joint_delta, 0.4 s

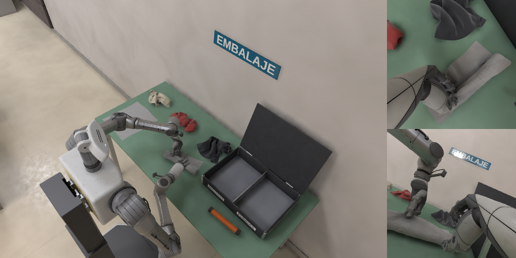R joints 10 22 -57 108 -51 -53 87, 549 -14 94, 61 25 -75, 78 0 63, 62, tips 12 12 134, 25 90 135, 7 90 136, -11 90 131. L joints 51 36 -58 87 74 -82 63, 595 116 44, -68 -26 -68, -71 -1 71, 1, tips 18 -43 132, 24 -59 134, 6 -62 134, -11 -66 131. Torso joints 791. Base. Camera -128 -791 1603, 47 47 -75, 73 -69 2

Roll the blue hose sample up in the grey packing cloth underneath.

R493483503457431534553499t500500500r500500501 L531459504384583441444499t500489496i499507497m500504499r500502499 B500500500
